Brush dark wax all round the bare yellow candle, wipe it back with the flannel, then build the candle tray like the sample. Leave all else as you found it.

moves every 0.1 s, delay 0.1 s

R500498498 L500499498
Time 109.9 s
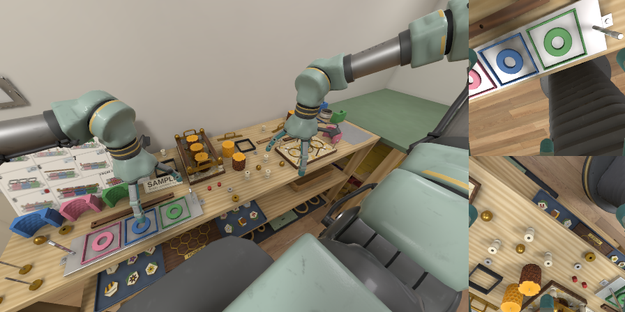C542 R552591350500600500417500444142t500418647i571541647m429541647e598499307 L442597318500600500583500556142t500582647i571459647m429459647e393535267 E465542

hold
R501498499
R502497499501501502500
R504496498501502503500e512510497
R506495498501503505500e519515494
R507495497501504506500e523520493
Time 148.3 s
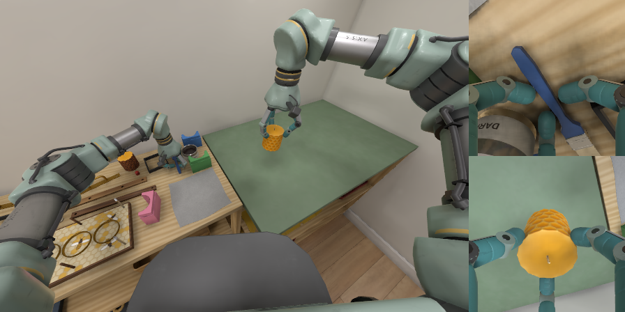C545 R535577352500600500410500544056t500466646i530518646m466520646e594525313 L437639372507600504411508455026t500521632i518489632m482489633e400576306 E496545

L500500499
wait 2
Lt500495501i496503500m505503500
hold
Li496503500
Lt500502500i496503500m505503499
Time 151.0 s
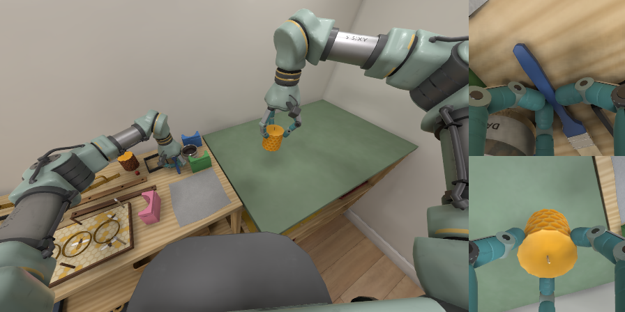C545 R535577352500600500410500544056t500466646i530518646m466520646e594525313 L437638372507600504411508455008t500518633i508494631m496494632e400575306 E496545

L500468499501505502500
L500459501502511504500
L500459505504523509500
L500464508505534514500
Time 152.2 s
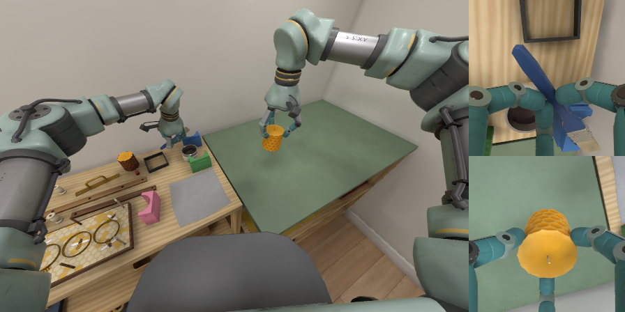C545 R535577352500600500410500544056t500466646i530518646m466520646e593525313 L436610380472594517420467550008t500518633i508494631m496494632e410548313 E496545

L499472511487542526500
L499472511485541527500
L499473510483540528500
L499473510482538528500
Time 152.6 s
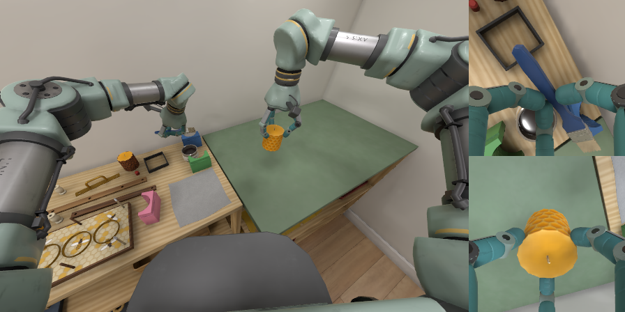C545 R535577352500600500410500544056t500466646i530518646m466520646e593525312 L435601384454586523466459584008t500518633i508494631m496494632e419538315 E496545

L499473511480537529500
L499474511479535529500
L499482510479531527500
L499493508481526524500
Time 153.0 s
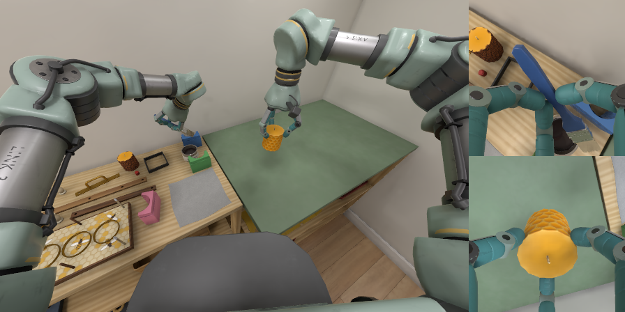C545 R535577352500600500410500544056t500466646i530518646m466520646e593525312 L434593388439574529517476596008t500518633i508494631m496494632e429530316 E496545

L499505505487517517500
L499514502493509509500
L499513500
L499507499499501501500
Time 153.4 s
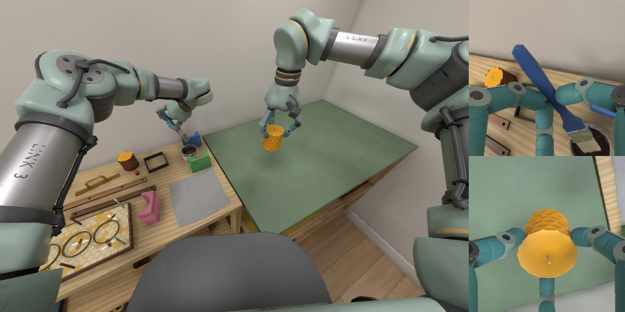C545 R535577352500600500410500544056t500466646i530518646m466520646e593525312 L434593391431564533542499591008t500518633i508494631m496494632e436530317 E496545

hold
hold
hold
hold
L499499498
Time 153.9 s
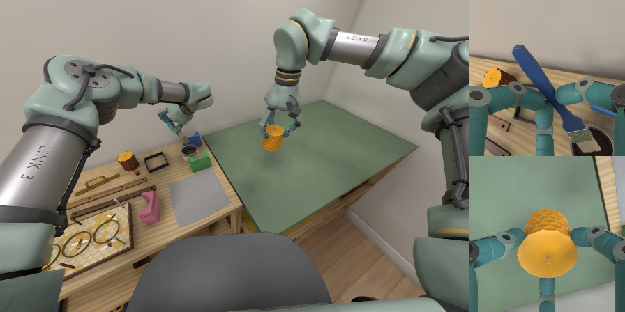C545 R535577352500600500410500544056t500466646i530518646m466520646e593525312 L434595391430564533542500591008t500518633i508494631m496494632e436532318 E496545

hold
hold
L499499498
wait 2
L504506494t500491495i493505494m508508492
L508513491t500489493i491507492m510509489
L508523490t500488493i489507492m511510489
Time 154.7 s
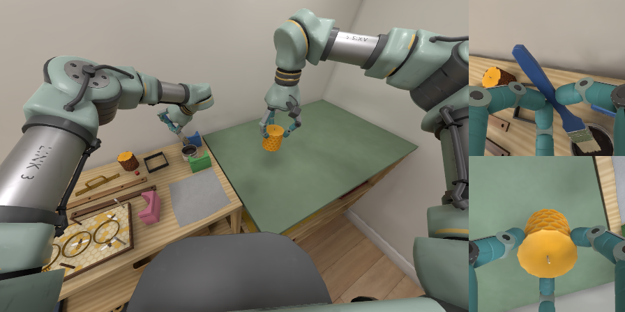C545 R535577352500600500410500544056t500466646i530518646m466520646e593525312 L434596390430564533542500591008t500518633i508494631m496494632e436532318 E496545

L505527493
L502528496
L500525498
L500516498500500499500
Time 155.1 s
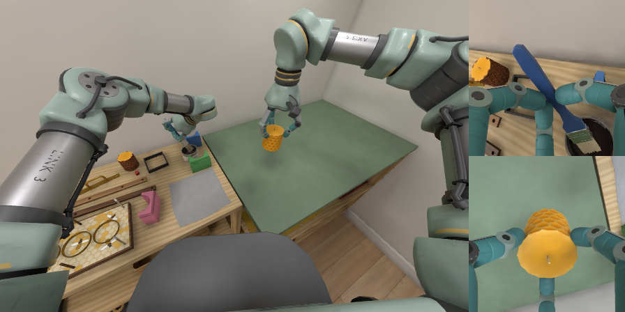C545 R535577352500600500410500544056t500466646i530518646m466520646e593525312 L436605389430564533542500591007t500518633i508494631m496494632e437536319 E496545

L499508498
hold
hold
hold
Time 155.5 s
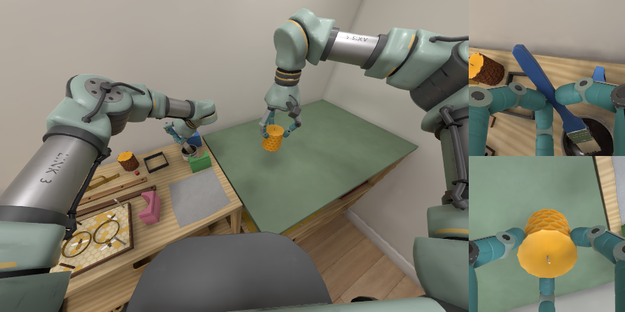C545 R535577352500600500410500544056t500466646i530518646m466520646e593525312 L436608389431564532542500591007t500518633i508494631m496494632e437539320 E496545

hold
hold
hold
L500501499
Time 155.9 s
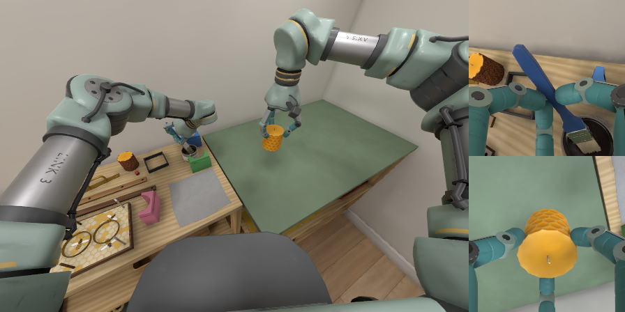C545 R535577352500600500410500544056t500466646i530518646m466520646e593525312 L436608389431565532542500591007t500518633i508494631m496494632e437539320 E496545

L500503499
Rt501516494m521487492 L500503499
Rt501516494
Rt501516494
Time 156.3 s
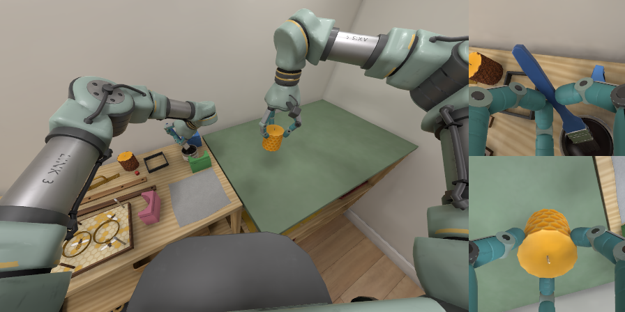C545 R535577352500600500410500544056t500466646i530518646m465520646e593525312 L437610389431565532542500591007t500518633i508494631m496494632e437540320 E496545

L499499498
hold
hold
L499494498
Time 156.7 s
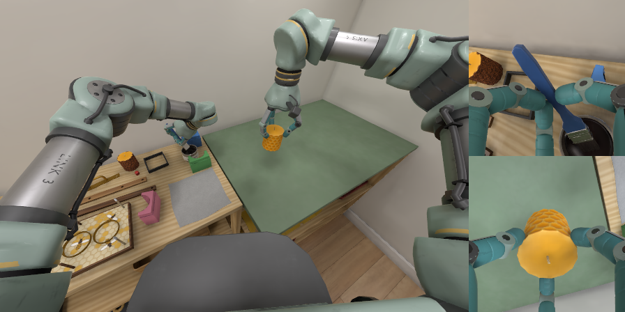C545 R535577352500600500410500544056t500467646i530518646m465520646e593525312 L436610389431564532542500591007t500518633i508494631m496494632e437540320 E496545

L499490498
L499486499
L500485499
L500484499
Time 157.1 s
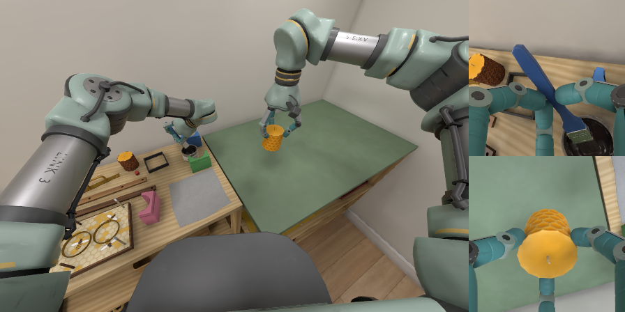C545 R535577352500600500410500544056t500467646i530518646m465520646e593525312 L436607389431565532542500591007t500518633i508494631m496494632e437539319 E496545

L500485498
Rt501515495i479490494 L499490498
L499494498
hold
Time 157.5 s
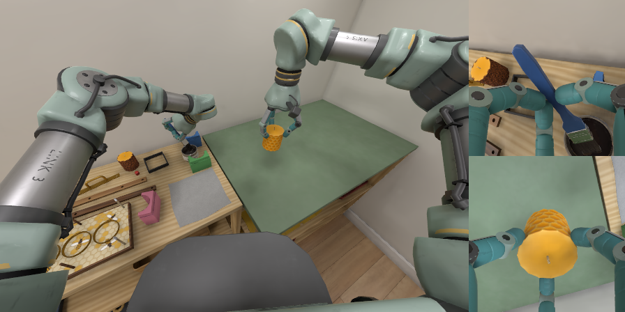C545 R535577352500600500410500544056t500467646i530518647m465520646e593525312 L436603389431565532542500591007t500518633i508494631m496494632e437536319 E496545

hold
hold
hold
hold
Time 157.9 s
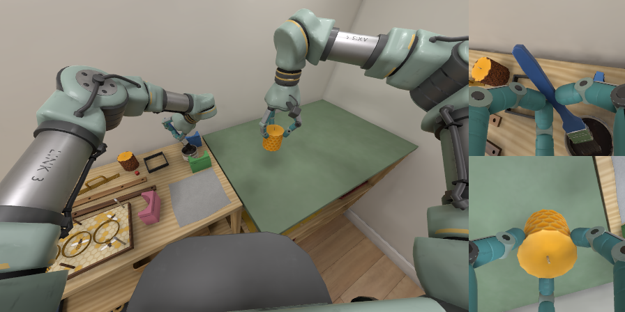C545 R535577352500600500410500544056t500467646i529519647m465520646e593525312 L436603389431565532542500591007t500518633i508494631m496494632e437536319 E496545

hold
Rt501515495i480489492m522489492
hold
hold
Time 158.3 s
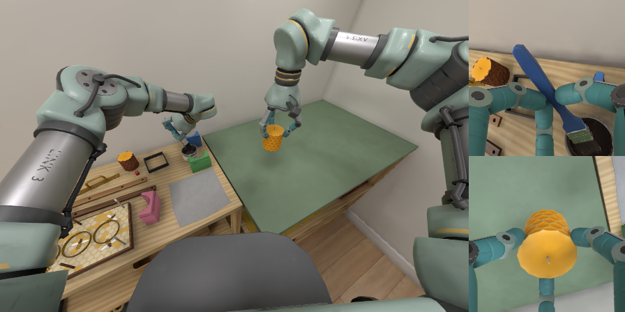C545 R535577352500600500410500544056t500467646i530518647m465520646e593525312 L436603389431564532542500591007t500518633i508494631m496494632e437535319 E496545

R493498495 L499491498
R486498492 L499484498
R474498486500499500500 L499475498
R464498481 L500471497
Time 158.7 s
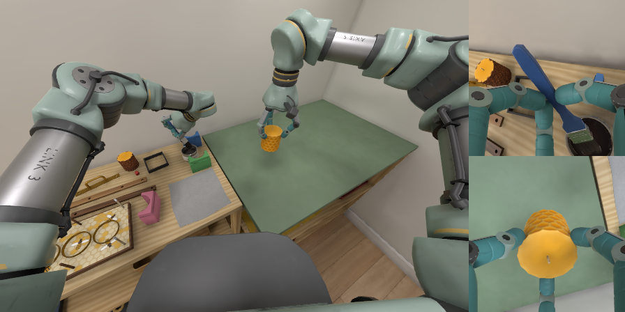C545 R532577350500600500410500544056t500467646i530518647m465520646e592525313 L436600389431564533542500591007t500518633i508494631m496494632e436534318 E496545

R453498476500499500500 L502468494499500496500e494485495
R447498472500499500500 L506469488497499489500
R447498472 L512480477494497478500
R453498475500499500500 L518493466490496467500
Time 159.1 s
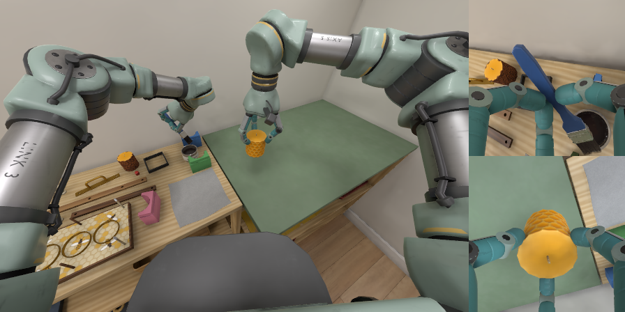C545 R517577343500600500410500543056t500467646i530518647m465520646e584524316 L438591386435570531542499591007t500518633i508494631m496494632e434528316 E496545

R464498480 L523503458488495460500
R475498486 L525507455486495457500
R486498491 L526509454485494456500
L527510454484494455500
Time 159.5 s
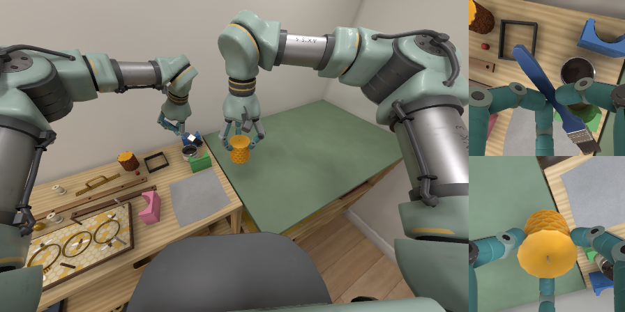C545 R506577338500600500409500542056t500467646i530518647m465520646e574524319 L447593373470594516536495593007t500518633i508494631m496494632e419527312 E496545

L527511454482493455500
L527511454481493456500
L527512454481493457500
L526513455481494458500
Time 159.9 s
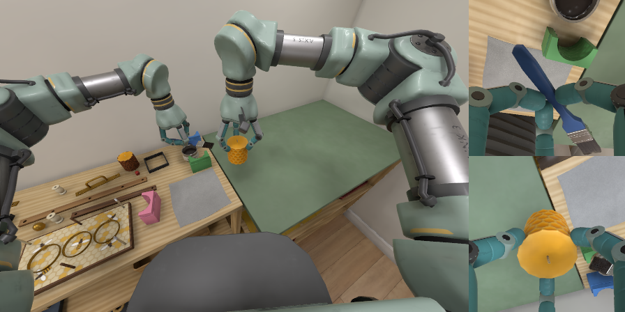C545 R505577337500600500409500542056t500467646i530518647m465520646e573524320 L458597356525597493526500597007t500518633i508494631m496494632e397543306 E496545

L524515459482495462500
L520517465483496467500t500488492m511510490
L515519475488497477500
L509518485493498486500
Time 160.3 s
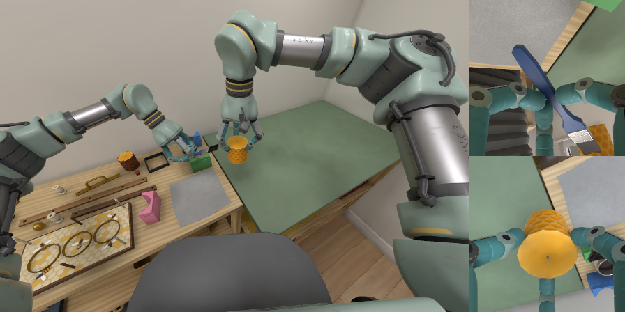C545 R505577337500600500409500542056t500467646i530518647m465520646e573524320 L465601344557579479523509597007t500518633i508494631m496494632e389557301 E496545

L505513492
R501498499
L502502498499500499500
hold
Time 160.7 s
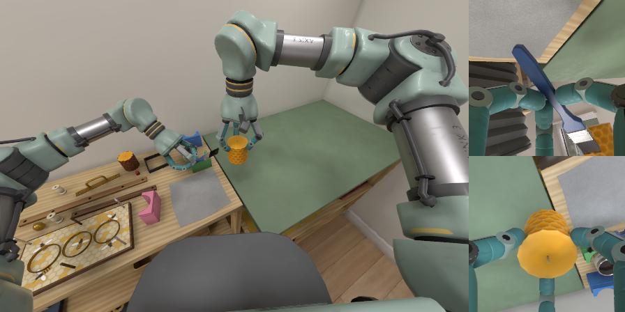C545 R505577337500600500409500542056t500467646i530518647m465520646e573524320 L467606342564573477523511597007t500518633i508494631m496494632e387565299 E496545

L501499499
hold
L505492497
L513481496501499501500
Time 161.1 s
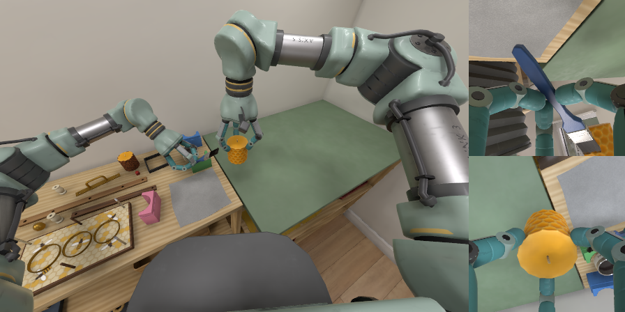C545 R505577337500600500409500542056t500467646i530518647m465520646e573524320 L467606342564573476523511597007t500518633i508494631m496494632e387565299 E496545

R502499499500499500500 L518473495
L518473496
Rt501515496i479488492m521489493 L515480496
L514488497
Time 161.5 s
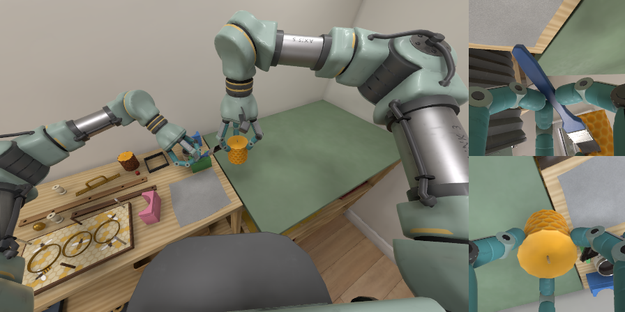C545 R505577337500600500409500542056t500467646i530518647m465520646e573524320 L471599341564574478522511597007t500518633i508494631m496494632e388562300 E496545

L511497497
L507506498
L504520499
L503536499
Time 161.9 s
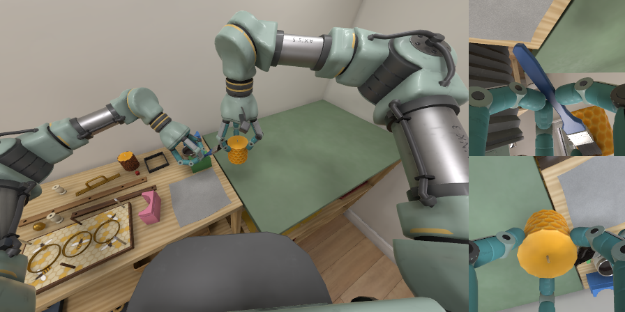C545 R505577338500600500409500541056t500466646i530518647m465520646e573524320 L475598340564573478522511597007t500518633i508494631m496494632e389561301 E496545

L503546499
L503545499
R500498498500497500500 L498533500
R500498498500490500500 L490515500
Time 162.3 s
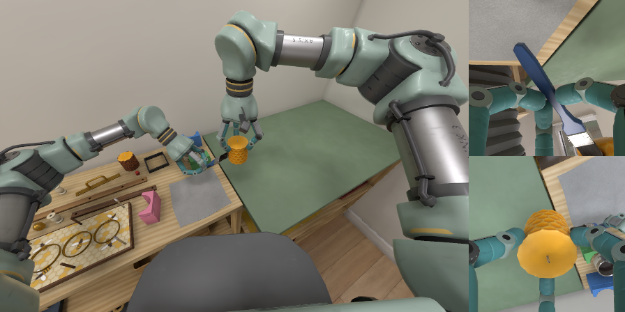C545 R505577337500600500409500541056t500466646i530518647m465520646e573524320 L475614340564573477522511597007t500518633i508494631m496494632e391570301 E496545

R501498498500478500500 L485492500
R501498499500464500500 L485468499
R501498499500458500500 L492452498
R501498499500461500500 L501447496
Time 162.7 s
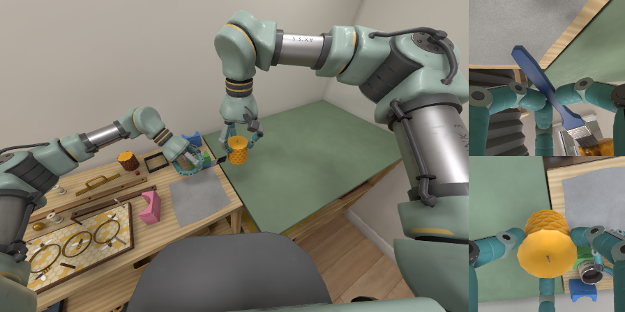C545 R505577337500600500401500515056t500466646i530518647m465520646e573523319 L471610341564573478522511597007t500518633i508494631m496494632e389568300 E496545

R501499498500472500500 L509457495
L514473496
R501498499 L513491497
L509504498
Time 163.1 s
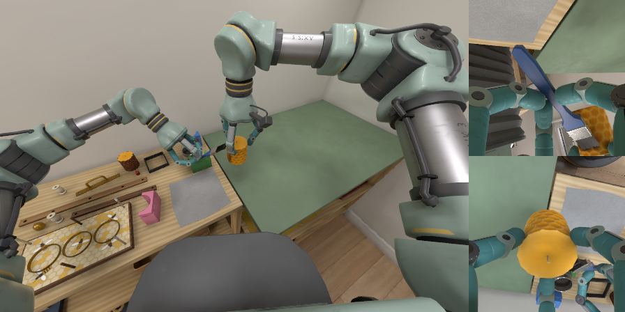C545 R505577337500600500401500485056t500466646i530518647m465520646e573522319 L473597340564574478522511597007t500518633i508494631m497494632e388561301 E496545

L505520499
L503537500
Rt501515495i478489491 L502546500
L502545500
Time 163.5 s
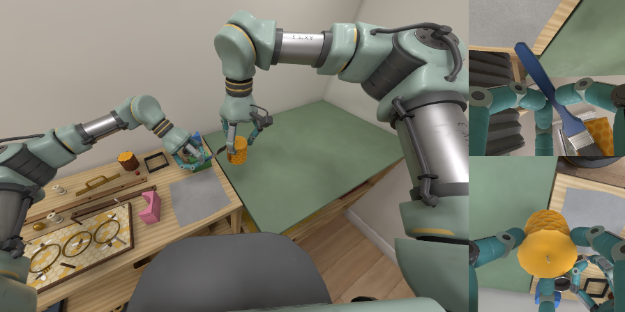C545 R505577337500600500401500484056t500466646i530518647m465520646e573522319 L475607340564573477522511597007t500518633i508494631m497494632e390567301 E496545

R501498499500495500500 L497532500
R501498499500487500500 L489516500
R501498498500472501500 L484495500
R501498498500454501500 L486475498
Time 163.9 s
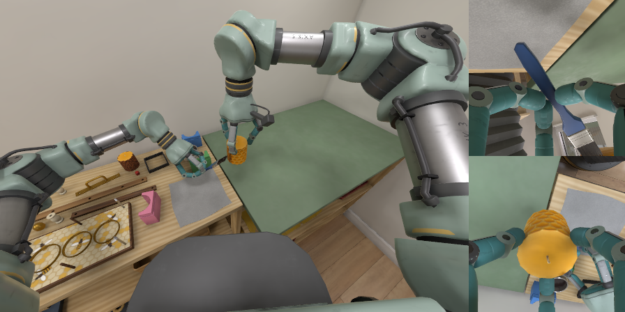C545 R505577337500600500403500476056t500466646i530518647m465520646e572522319 L473615340564573477522511597007t500518633i508494631m497494632e390571300 E496545

R501499498500447500500 L494463496
R501499499500451500500 L503460495
R501499499500464500500 L510468495
L515479496
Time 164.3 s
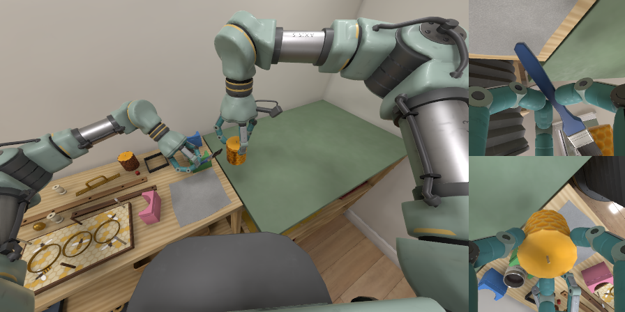C545 R505577337500600500430500429056t500466646i530518647m465520646e573520318 L471604340564573478522510597007t500518633i508494631m497494632e387566299 E496545

L514493497
L510505498
L505515499
L502524499
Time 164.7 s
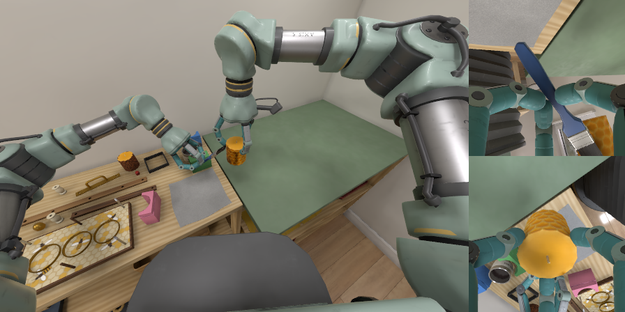C545 R505577337500600499439500421056t500466646i530518647m465520646e572520318 L474603339564574478522511597007t500518633i508494631m497494632e389564301 E496545

L501530499
L501533500
R501498499500495500500 L496526500
R501498499500487500500 L488513501
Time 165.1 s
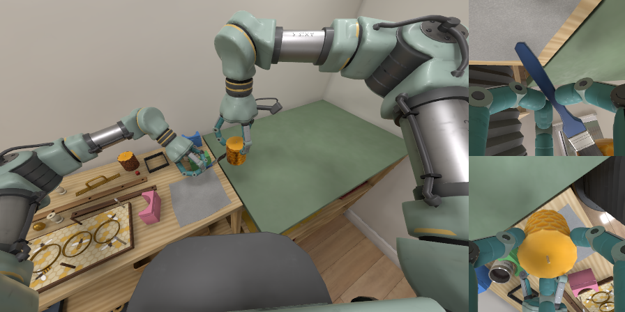C545 R505577337500600500439500421056t500466646i530518647m465520646e573520318 L475613340564573477522511597007t500518633i508494631m497494632e390569300 E496545

R501498498500472500500 L483497500
R501498498501454500500 L484483498
R501498498501447500500 L489475497
R501498498500451500500 L496474497
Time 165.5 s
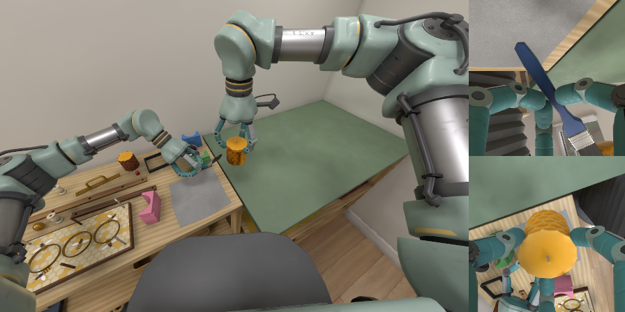C545 R505577337500600500478500403056t500466646i530518647m465520646e573518317 L469611340564573478522511597007t500518633i508494631m497494632e387568298 E496545

R501499499500465500500 L499478498
R501499499500480501500
hold
hold
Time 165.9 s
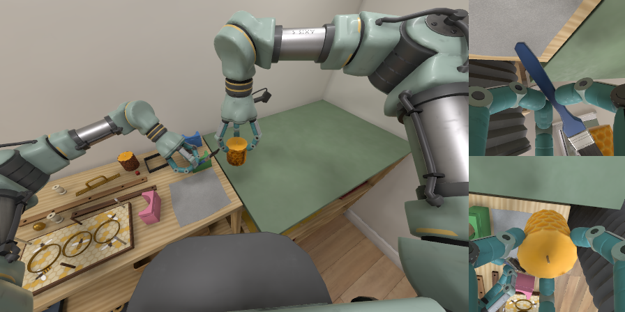C545 R505577337500600500509500400056t500466646i530518647m465520646e573518317 L469606340564573478522511597007t500518633i508494631m497494632e386566298 E496545

hold
R501498499500500500500
hold
hold
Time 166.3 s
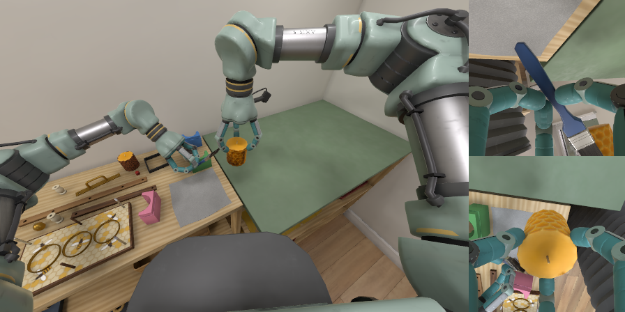C545 R505577337500600500509500400056t500466646i530518647m465520646e573518317 L469606340564573478522511597007t500518633i508494631m497494632e386566298 E496545

hold
hold
R502498498 L502498499
L503498499
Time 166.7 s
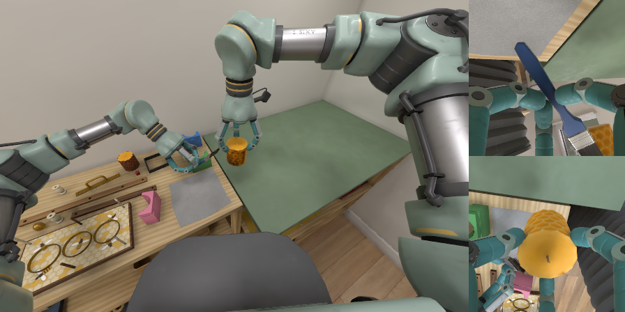C545 R505577338500600500509500400056t500466646i530518647m465520646e573518317 L469606340564573478522511597007t500518633i508494631m497494632e386566298 E496545

hold
hold
hold
hold
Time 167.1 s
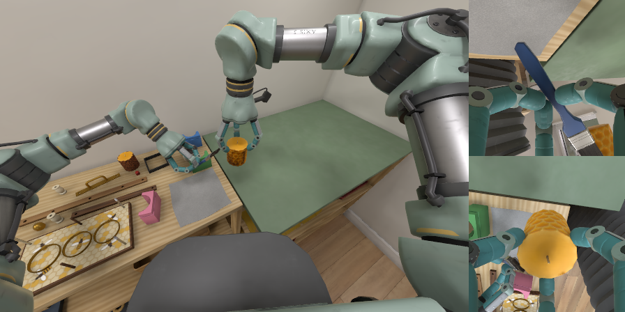C545 R505577337500600500509500400056t500466646i530518647m465520646e573518317 L469606340564573478522511597007t500518633i508494631m497494632e387566298 E496545

L501498498503498502500
L501498498507496504500
L501498498512492506500
L501497497515490507500
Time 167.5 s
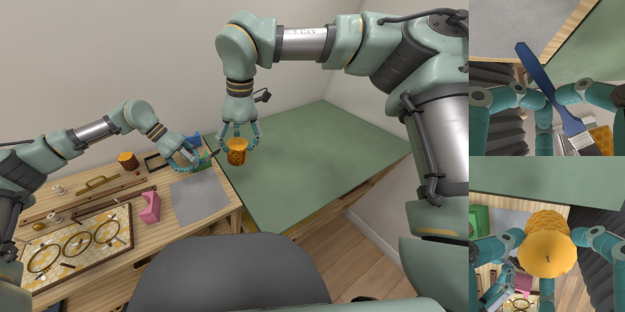C545 R505577337500600500509500400056t500466646i530518647m465520646e573518317 L469606340563576483519507598007t500518633i508494631m497494632e386565298 E496545

L500497497514490506500
L501497498511492504500
L501498499507495502500
L501498499
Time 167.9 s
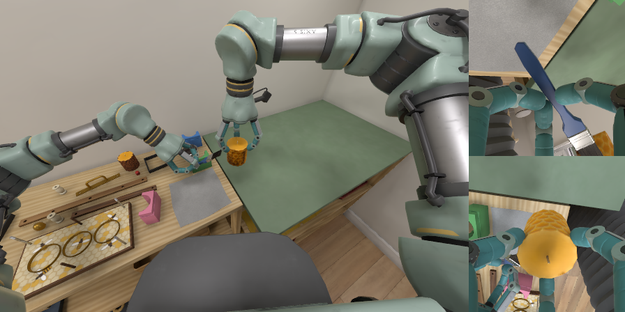C545 R505577337500600500509500400056t500466646i530518647m465520646e573518317 L469606340559581501508493599007t500518633i508494631m497494632e382564294 E496545

hold
hold
hold
L505487498
